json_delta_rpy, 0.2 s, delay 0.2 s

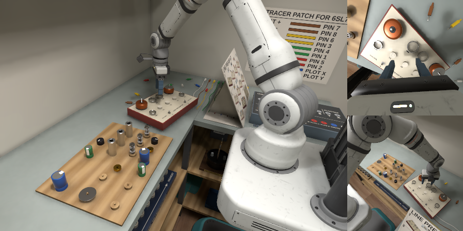R 552 -269 126, 0 0 -100, 58 -81 0, 58. Base. Camera 174 556 537, 29 -80 -52, -93 -37 6

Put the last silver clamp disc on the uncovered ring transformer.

{"arm": {"position": {"x": -2.5, "y": 48.0, "z": -1.2}}}
